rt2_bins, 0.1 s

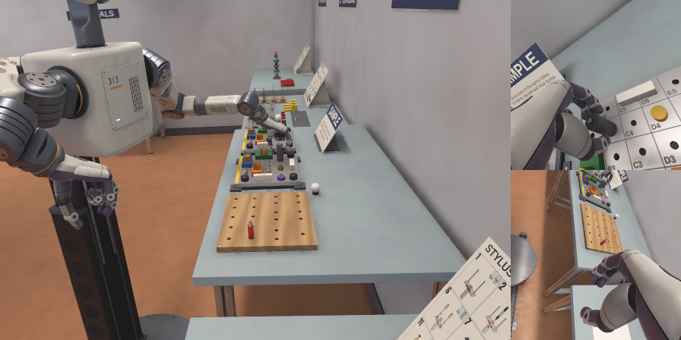R 294 -381 255, 0 0 -100, 26 97 0, 39, tips 15 20 124, 24 74 126, 6 74 125, -10 40 66, -22 39 59. L 400 531 59, 3 1 -100, -88 -47 -3, 33, tips 15 -23 124, 24 -71 125, 6 -70 125, -10 -40 66, -21 -39 59. Base. Camera 792 -872 589, -31 87 -39, 95 31 -5

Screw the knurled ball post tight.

0 128 128 128 128 128 128 150 128 128 128 128 128 128 128 128 128 128 128 128 128 128 128 128 128 128 128 128 158 191 128 126 128 128 130 128 128 130 128 128 128 128 128 128 128 128 128 128
